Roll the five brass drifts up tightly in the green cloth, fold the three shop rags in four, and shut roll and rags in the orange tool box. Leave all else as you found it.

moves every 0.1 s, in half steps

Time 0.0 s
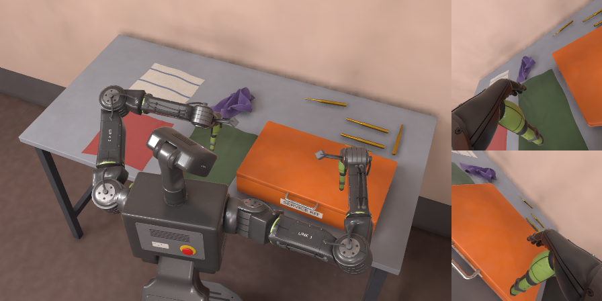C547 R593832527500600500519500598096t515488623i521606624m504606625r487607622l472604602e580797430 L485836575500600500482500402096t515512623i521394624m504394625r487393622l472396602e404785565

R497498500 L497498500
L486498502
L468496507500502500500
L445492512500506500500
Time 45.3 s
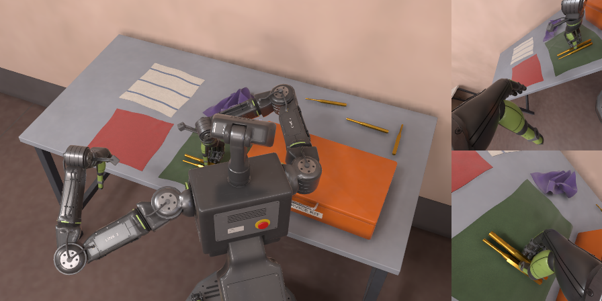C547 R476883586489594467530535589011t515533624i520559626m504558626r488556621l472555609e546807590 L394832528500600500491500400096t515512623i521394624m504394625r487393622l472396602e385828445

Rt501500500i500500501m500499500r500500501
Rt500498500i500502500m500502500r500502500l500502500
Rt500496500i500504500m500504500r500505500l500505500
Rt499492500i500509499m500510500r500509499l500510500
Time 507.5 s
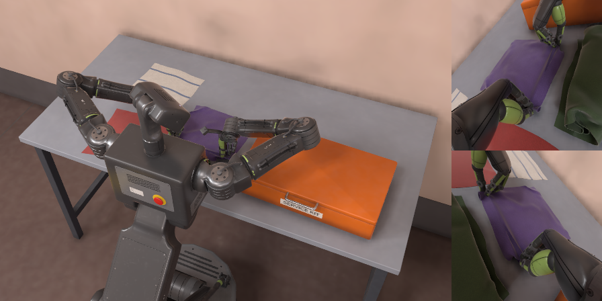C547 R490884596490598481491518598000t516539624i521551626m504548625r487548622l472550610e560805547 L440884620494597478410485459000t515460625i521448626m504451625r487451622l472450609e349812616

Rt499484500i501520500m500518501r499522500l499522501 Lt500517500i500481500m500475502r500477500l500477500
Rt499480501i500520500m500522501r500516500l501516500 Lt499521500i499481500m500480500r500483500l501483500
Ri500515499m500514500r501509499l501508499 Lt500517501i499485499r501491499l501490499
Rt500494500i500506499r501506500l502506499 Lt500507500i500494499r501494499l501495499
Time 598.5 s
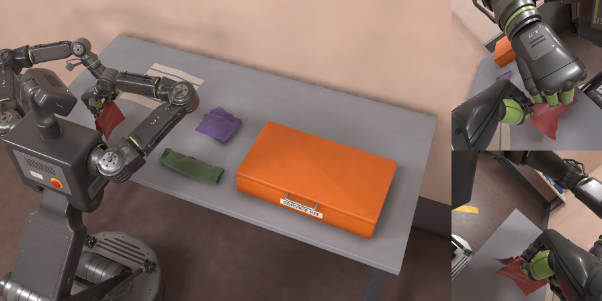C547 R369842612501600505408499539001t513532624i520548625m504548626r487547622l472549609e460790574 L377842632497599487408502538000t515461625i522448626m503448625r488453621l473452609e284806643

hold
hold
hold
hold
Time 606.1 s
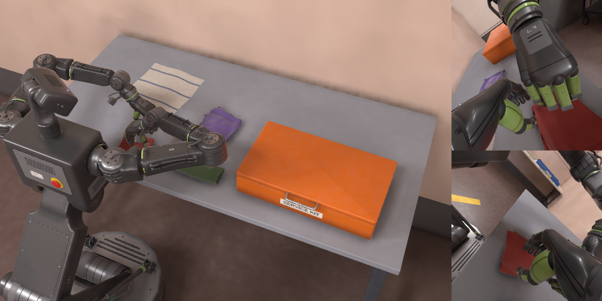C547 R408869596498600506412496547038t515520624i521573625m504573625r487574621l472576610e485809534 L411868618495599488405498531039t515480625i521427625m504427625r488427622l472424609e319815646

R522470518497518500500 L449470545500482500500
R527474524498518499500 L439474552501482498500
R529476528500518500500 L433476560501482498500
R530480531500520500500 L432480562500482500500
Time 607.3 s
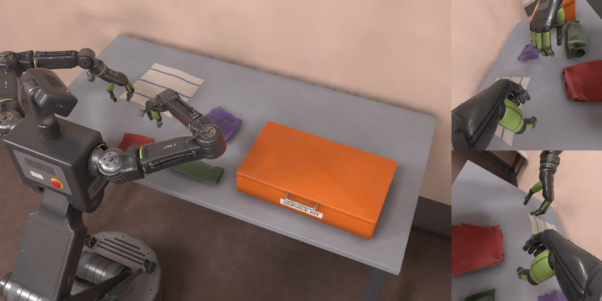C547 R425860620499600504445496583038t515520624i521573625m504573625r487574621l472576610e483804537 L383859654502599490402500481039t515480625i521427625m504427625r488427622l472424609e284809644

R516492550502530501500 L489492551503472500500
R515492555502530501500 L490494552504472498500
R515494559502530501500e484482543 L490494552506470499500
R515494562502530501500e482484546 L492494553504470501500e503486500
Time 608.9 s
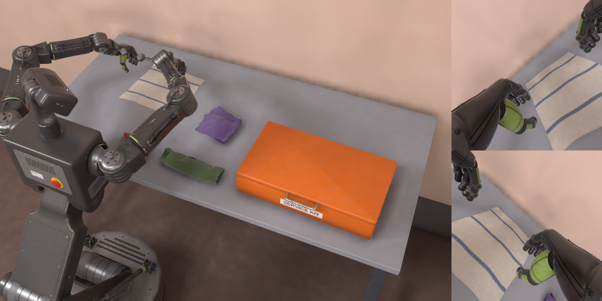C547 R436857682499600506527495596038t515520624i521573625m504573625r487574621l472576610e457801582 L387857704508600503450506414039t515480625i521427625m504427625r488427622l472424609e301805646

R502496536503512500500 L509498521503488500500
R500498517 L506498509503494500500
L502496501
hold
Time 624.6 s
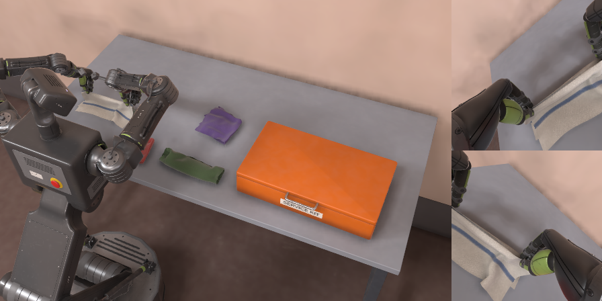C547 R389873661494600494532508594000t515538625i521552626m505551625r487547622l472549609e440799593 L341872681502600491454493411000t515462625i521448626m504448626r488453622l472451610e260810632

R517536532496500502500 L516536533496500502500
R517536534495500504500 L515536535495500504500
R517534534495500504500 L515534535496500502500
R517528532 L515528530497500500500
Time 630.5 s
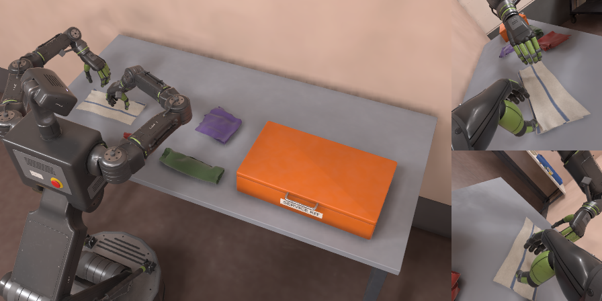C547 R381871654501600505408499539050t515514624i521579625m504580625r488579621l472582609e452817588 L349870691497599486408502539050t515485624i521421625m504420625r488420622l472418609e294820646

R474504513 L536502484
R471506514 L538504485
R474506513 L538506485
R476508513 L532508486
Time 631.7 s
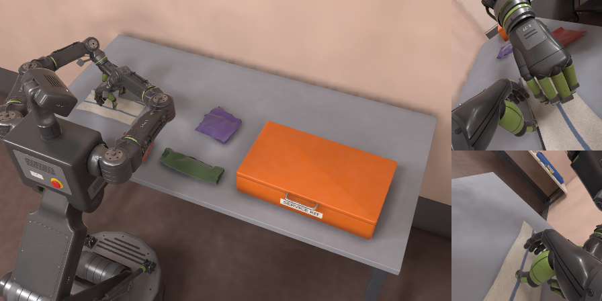C547 R365879663501600505408499539050t515514624i521579625m504580625r488579621l472582609e435823597 L368879685497599486408502539050t515485624i521421625m504420625r488420622l472418609e302824647

R485526507 L520526489
R492524504e481514506 L512524494
R497522500e488510504 L505520496
R500516500e492516501 L502516497
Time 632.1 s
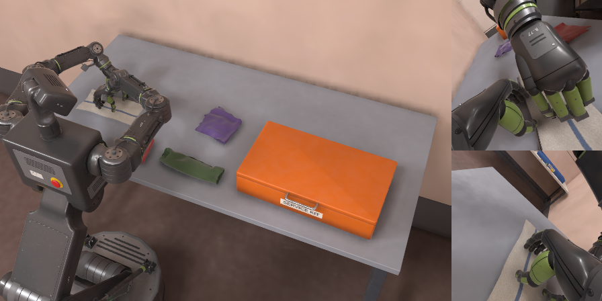C547 R363885665502600505408500539050t515514624i521579625m504580625r488579621l472582609e432826598 L371884684497599486408502539050t515485624i521421625m504420625r488420622l472418609e305827646

R500512497 L500510497
L500504497
hold
hold
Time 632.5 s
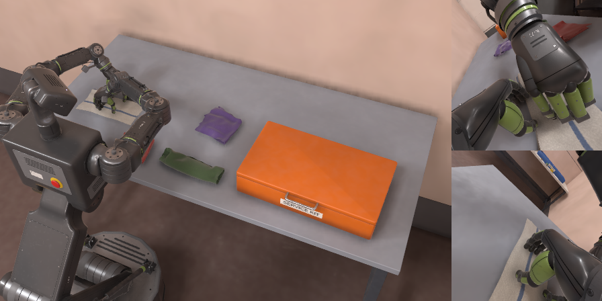C547 R363887664502600505408499539051t515514624i521579625m504580625r488579621l472582609e432828598 L371886684497599486408502539050t515486624i521421625m504420625r488420622l472418609e305828646

R501500498t500506500i500495500m500495500r500495500l500495500 Lt500494500i500505500m500504500r500505500l500505500
hold
Ri500495500 Li500505500m500504500r500505500l500505500
Rt500504500i500495500m500496500r500496500l500495500 Li500504500m500504500r500505500l500505500
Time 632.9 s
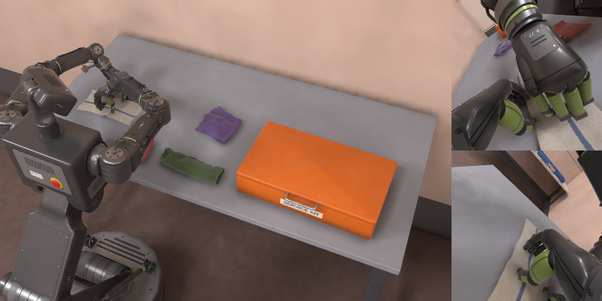C547 R362887664502600505408499539041t515518624i521575625m504575625r488575621l472577609e431828598 L371886684496599486408502539042t516482624i521426625m504425625r488425622l472424609e305828646

Rt500504500i500495500m500496500r500496500 Lt499496500i500504500m500504500r500505500l500505500
Ri500495500m500496500r500496500l501495500 Li500504500m500504500r500505500l500505500
Rt500504500i500495500m500496500r500496500l501495500 Lt499501500i500504500m500504500r500505500l500505500
Ri500495500m500496500r500496500l500495500 Li500504500m500504500r500505500l500505500
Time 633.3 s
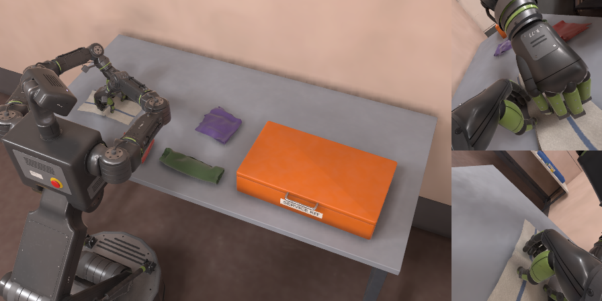C547 R362887664502600505408499539033t514522624i521569625m504570625r488569621l473570609e431828598 L371886684496599486408502539036t515481624i521431625m504430625r488432622l472430609e305828646

Rt501504500i500495500m500496500r500496500l500495500 Li500504500m500504500r500505500l500505500
Rt501504500i500495500m500496500r500496500l500495500 Li500504500m500504500r500505500l500505500
Rt500504500i500495500m500496500r500496500l500495500 Li500504500m500504500r500505500l500505500
Rt500504500i500495500m500496500r500496500l500495500 Li500504500m500504500r500505500l500505500
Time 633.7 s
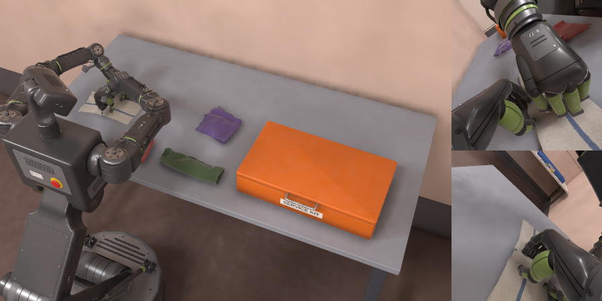C547 R362887665501600505408499539024t515526624i521564626m504565625r488564621l472564609e431828598 L371886684496599486408502539032t515482624i521435625m504435625r488438622l472437609e305828646

Rt500504500i500495500m500496500r500496500l500495500 Li500504500m500504500r500505500l501505500
Rt500505500i500494500m500496500r500496500l500494500 Li500504500m500504500r500505500l501505500
Rt500505500i500494500m500496500r500496500l500494500 Li500505500m500504500r500505500l500505500
Rt500505500i500494499m500496500r500496500l500494500 Li500505500m500504500r500506500l500505500
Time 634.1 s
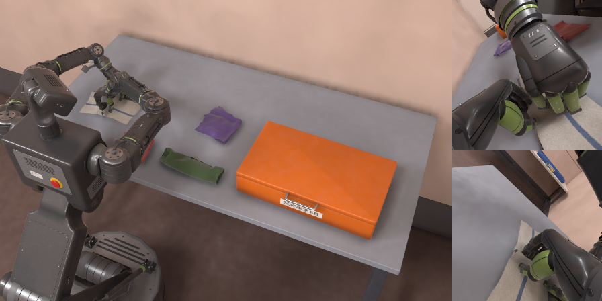C547 R362886665501600505408499539014t515530624i521558626m504560625r488559621l472557609e431828598 L371886684496599486408502539027t515482624i521440625m504440625r488444622l472443609e305828646

Rt500505500i500493499m500496500r500496500l500494500 Li500505500m500505500r500506500l500505500
Rt500505500i500494500m500495500r500496500l500494500 Li500505500m500505500r500506500l500505500
Rt501506500i500495500m500496500r500496500l501495500 Li500505500m500505500r500506500l500505500
Rt501506500i500494499m500495500r500496500 Li500506500m500505500l500504500
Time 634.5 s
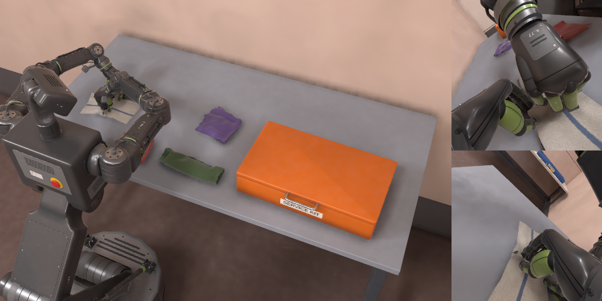C547 R362886665501600505408499539005t514534625i521553626m504555625r488554621l472550610e431828598 L371886684497599486408502539021t515482624i521446626m504446625r487452622l472449609e305828646

Rt501507499i500493498m500495500r500496500 Li500506499m500505500
Rt501508499m500495500r500496500 Li500507498m500505500
Rt500504499m500494499r500496500 Lm500505500
Rt500506499i499497499m500498499r500495500 Lt500491500i499502499m500500499
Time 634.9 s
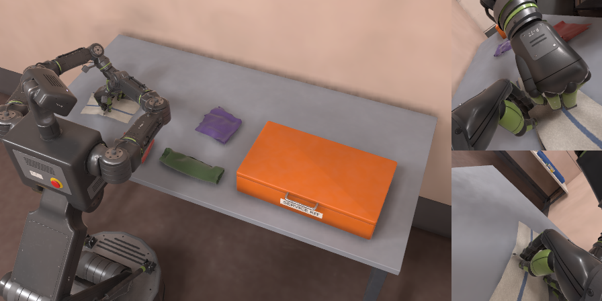C547 R362886665501600505408499539002t514534626i522551626m504552626r488550622l473549610e431828598 L371886684497599486408502539016t516483624i522450625m504452625r487453622l472451609e305828646

R502504497t501513496i499494498m500497498 Lt500484498i499505498m500501499
Rt502519494i499490497m500495498r500498500 Lt501478496i498509496m500502498
Rt503523492i499488495m501494497 Lt501480496i499511496m500504499
Lt501484496i499510496m501504499
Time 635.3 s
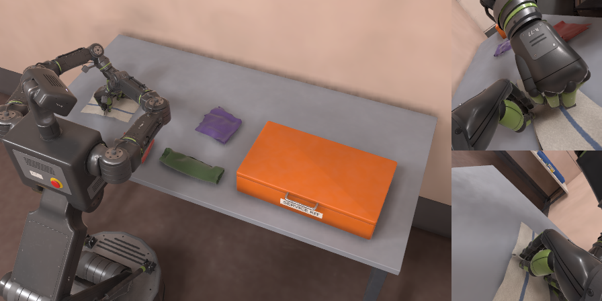C547 R362886665501600505408499539000t514536625i522551626m504551626r488548622l473549610e431828598 L371886684497599486408502539001t515469623i521452625m504454623r487453622l472451609e305828646

L498502496
R501504496 Lt501485496m500503500
hold
hold
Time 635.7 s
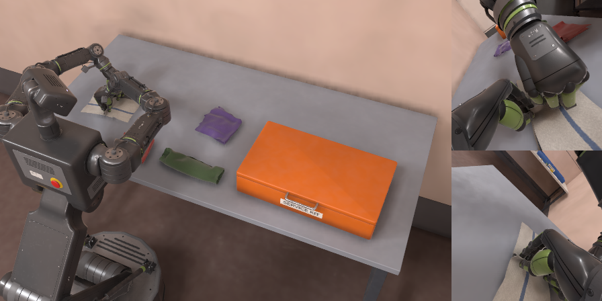C547 R362886665502600505408499539000t514536625i523551626m505552626r488548622l473549610e431828598 L371886684497599486408502539000t515468623i522452625m504458623r487453622l472451609e305828646

Lt502486496
hold
Lt502486496
R502504494 L498504496
hold
R499504494 Lt502486496
hold
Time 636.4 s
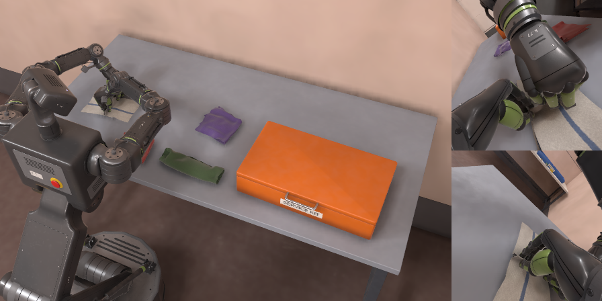C547 R362886664502600505408499539000t514536625i523551626m505552626r488548622l473549610e432828598 L370885683497599486408502539000t514467623i522451625m504457623r487453622l472451609e304828646

hold
hold
hold
hold
Li498511495
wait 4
R500498493 L501498496
R500492493 L501492496
R501482496 L500484497
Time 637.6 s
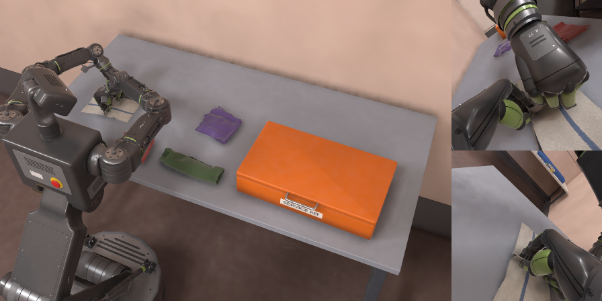C547 R362886664502600505408500539000t514536625i523551626m505552626r487548622l473549610e432827597 L370885683497599486408502539000t515466623i522451625m504457623r487453622l472451609e304827646

R501474496 L500474497
R501470496 L500470497
R501470496 L500470497
R502474497 L500476497
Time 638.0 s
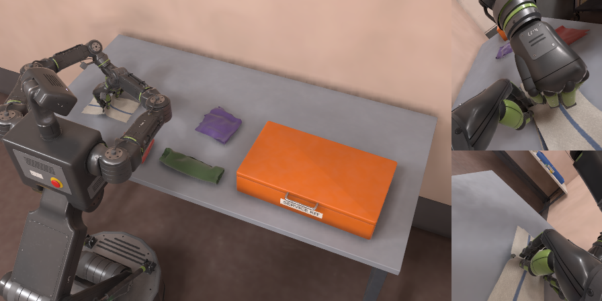C547 R362880664502600505408499539000t514536625i523551626m505552626r487548622l473549610e433825598 L370880683497599486408502539000t515466623i522451625m504457623r487453622l472451609e303825647

R501480498 L500478497
R500484497 L501482498
R500486497 L501486498
hold
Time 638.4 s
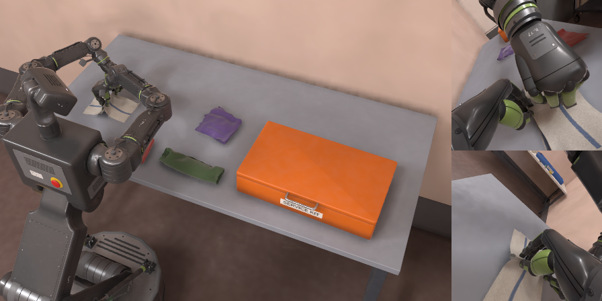C547 R362877664501600505408499539000t514536625i523551626m505552626r487548622l473549610e433823598 L370877683497599486408502539000t515466623i522451625m504457623r487453622l472451609e302824647

hold
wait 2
R501494496 L501494496
R501488496 L501488496
R502482497 L501482498
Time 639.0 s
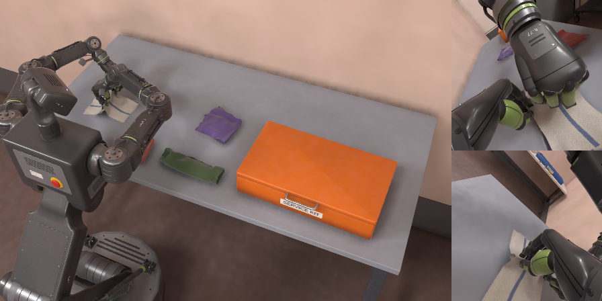C547 R362876664502600505408499539000t514536625i523551626m505552626r487548622l473549610e433822598 L370876683497599486408502539000t515466623i522451625m504457623r487453622l472451609e302823647

R502480497 L501480498
R501482498 L501480498
R500484497 L500482497
R500486497 L500486497
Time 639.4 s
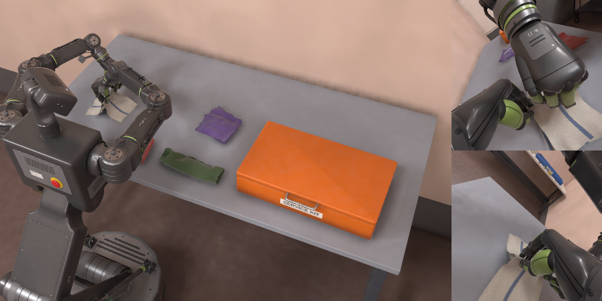C547 R362873664501600505408499539000t514536625i523551626m505552626r487548622l473549610e433821598 L370872683497599486408502539000t515466623i522451625m504457623r487453622l472451609e302822647

R501488496 L502490497
L502494497
hold
hold
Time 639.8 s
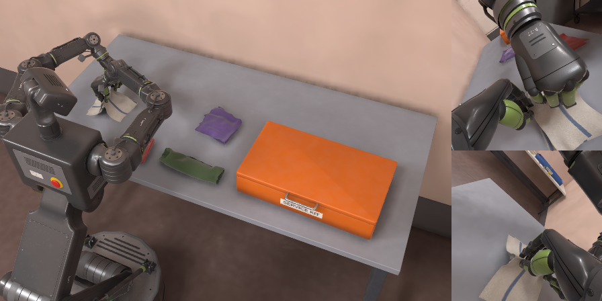C547 R362871664501600505408499539000t514536625i523551626m505552626r487548622l473549610e433820598 L370871683497599486408502539000t515466623i522451625m504457623r487453622l472451609e302821647

R500488497 L500488497
R500476497 L500474497e503482502
R501462496e498478503 L500460497
R501454496e497470500 L500452497
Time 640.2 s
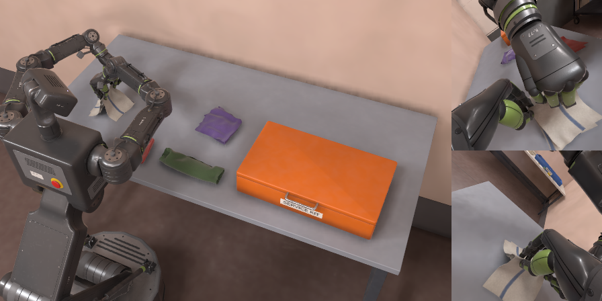C547 R362868664501600505408499539000t514536625i523551626m505552626r487548622l473549610e433818598 L370867683496599486408502539000t515466623i522451625m504457623r487453622l472451609e302818647

R501446498 L502448497
R501454496 L502454497
R502450497 L501450498
R503450495 L502450497
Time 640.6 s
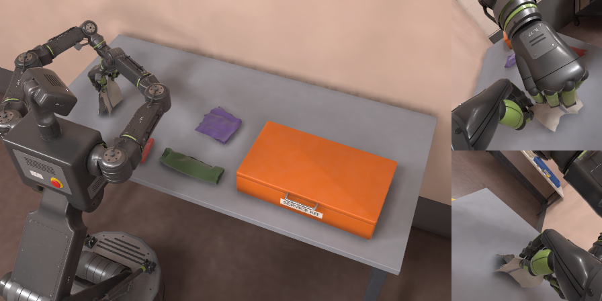C547 R362856664501600505408499539000t514536625i523551626m505552626r487548622l473549610e433812598 L370855683497599486408502539000t515466623i522451625m504457623r487453622l472451609e302813647

R506450492 L506450492
R508454489 L508454489
R510458485 L509458487
R510466485e510478492 L510464485
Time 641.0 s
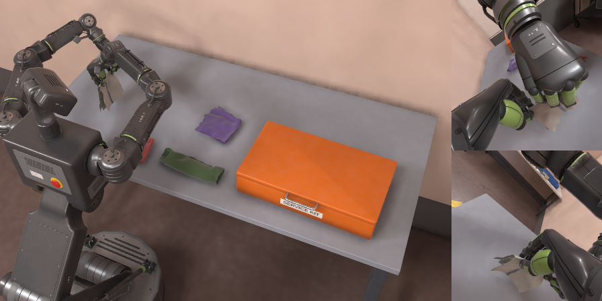C547 R364846662501600505408499539000t514536625i523551626m505552626r487548622l473549610e435808597 L372846681497599486408502539000t515466623i522451625m504457623r487453622l472451609e303809647

R509474487 L509472487
R505480489 L507480490
R503488492 L503490492
hold
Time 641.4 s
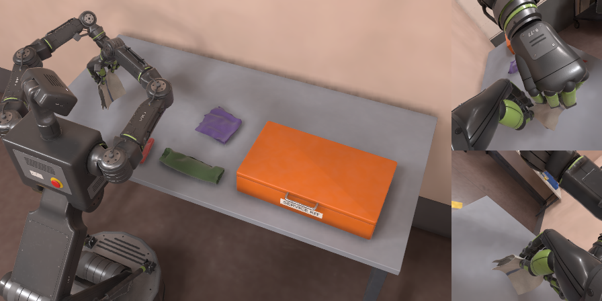C547 R365843661501600505408499539000t514536625i523551626m505552626r487548622l473549610e436805596 L373843680497599486408502539000t515466623i522451625m504457623r487453622l472451609e303807646

hold
hold
hold
hold
